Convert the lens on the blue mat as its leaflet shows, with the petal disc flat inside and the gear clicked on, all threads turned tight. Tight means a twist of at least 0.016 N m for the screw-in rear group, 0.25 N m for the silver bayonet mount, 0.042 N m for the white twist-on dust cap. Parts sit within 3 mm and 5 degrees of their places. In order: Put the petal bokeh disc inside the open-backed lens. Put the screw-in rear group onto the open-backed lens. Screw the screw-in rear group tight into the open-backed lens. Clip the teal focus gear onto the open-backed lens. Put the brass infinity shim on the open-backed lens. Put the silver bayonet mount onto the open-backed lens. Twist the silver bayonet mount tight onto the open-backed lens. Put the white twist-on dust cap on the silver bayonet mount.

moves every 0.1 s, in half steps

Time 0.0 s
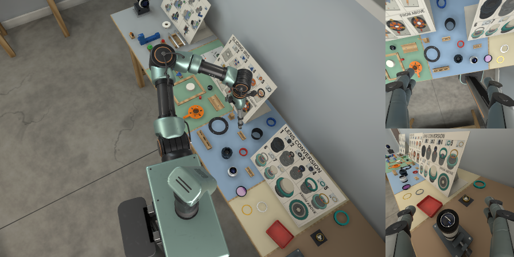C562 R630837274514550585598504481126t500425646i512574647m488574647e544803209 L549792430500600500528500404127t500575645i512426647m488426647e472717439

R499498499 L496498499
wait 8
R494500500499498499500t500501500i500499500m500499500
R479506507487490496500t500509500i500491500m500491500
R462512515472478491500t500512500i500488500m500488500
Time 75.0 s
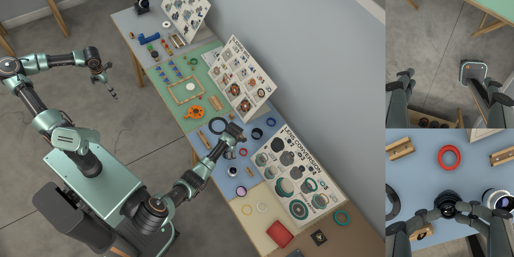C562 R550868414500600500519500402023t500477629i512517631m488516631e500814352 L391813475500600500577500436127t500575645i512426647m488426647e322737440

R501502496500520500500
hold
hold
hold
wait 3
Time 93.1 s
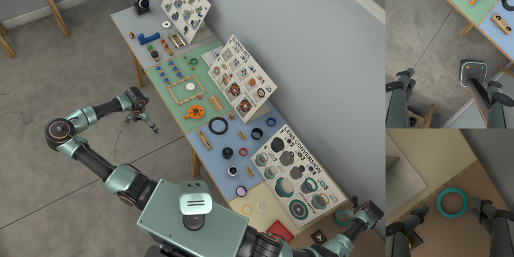C562 R687870330501599512600500495078t500452645i512547647m488547646e624804276 L443813422500600500591500457127t500575645i512426647m488426647e384737371

R502510498
R506524498
R506528500
R502524500
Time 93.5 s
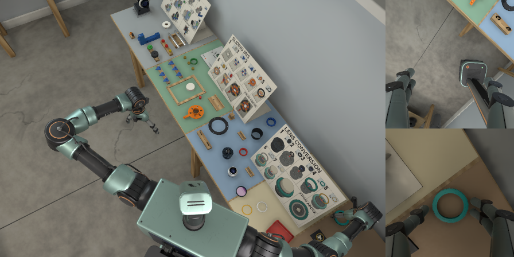C562 R688875331500599512600500495078t500452645i512547647m488547646e623805279 L443813422500600500591500457127t500575645i512426647m488426647e384738371

R500516498502500498500
R500510498
hold
R498502498m500501501
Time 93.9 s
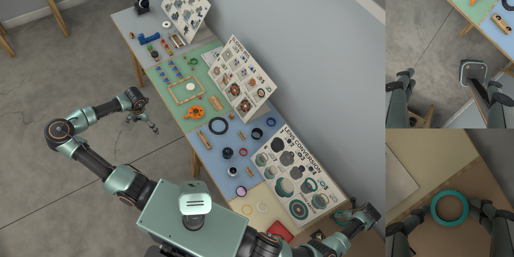C562 R689877331501599513600499495078t500452645i512547647m488546646e623805280 L443813422500600500590500457127t500575645i512426647m488426647e384738371

hold
Rm500501501
Rt500504499i500497499m500496497
Rt500505498i500496499m500495496
Rt500504498i500495498m500493494
Rt500505494i500494493m500494493
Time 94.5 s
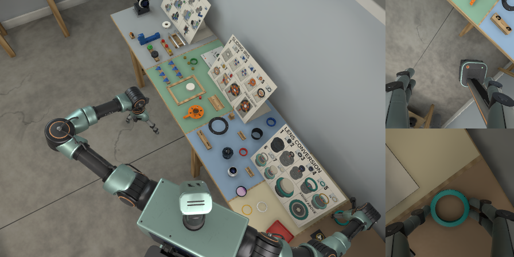C562 R689877331501599513600499495070t500456644i512544646m488542642e623806280 L443813422500600500591500457127t500575645i512426647m488426647e385737371

Rt500502499i500495493m500500501
Rt500500502
Rt500512499i500495502m500491499
Rt500523495i500488503m500483495
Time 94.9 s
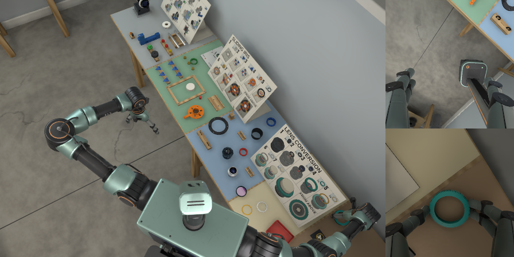C562 R689877331501599513600500495067t500456643i512540640m488541642e623805280 L443813422500600500591500457127t500575645i512426647m488426647e384738371

Rt500530491i500481500m500479493
Ri500479498m500478495
Ri500479497m500478495
Rt500527493
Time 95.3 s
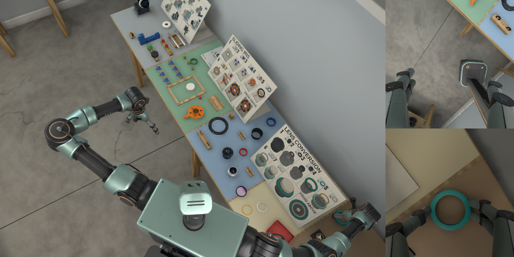C562 R689877331501599513600500495065t500459642i512540643m488541641e623805280 L443813422500600500591500457127t500575645i512426647m488426647e384738371

hold
hold
R498476496
R498454494
R499434480506498504500
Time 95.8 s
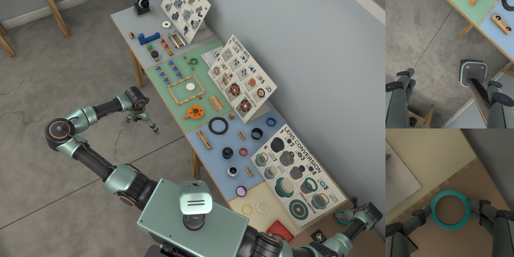C562 R689872330501599513600499495065t500459642i512540643m488541641e623804277 L443813422500600500590500457127t500575645i512426647m488426647e384738371

R501426462513496511500
R502434448521496515500
R500450442523496518500
R499462450519496515500
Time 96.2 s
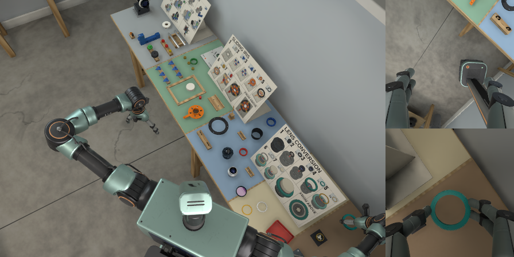C562 R689860322493597523600508498065t500459642i512540643m488541641e628794263 L443813422500600500590500457127t500575645i512426647m488426647e384738371

R501470460515498511500
R500482476512500507500
R499488486506500504500
hold
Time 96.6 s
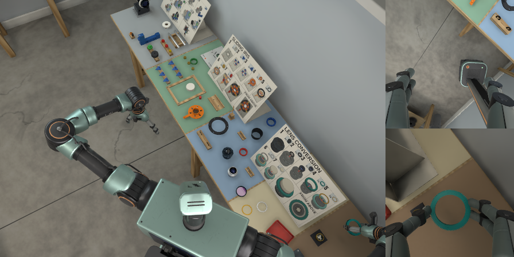C562 R689855315485593533599516500065t500459642i512540643m488541641e629788257 L443813422500600500591500457127t500575645i512426647m488426647e385737371

hold
hold
hold
B499505498
B499514495
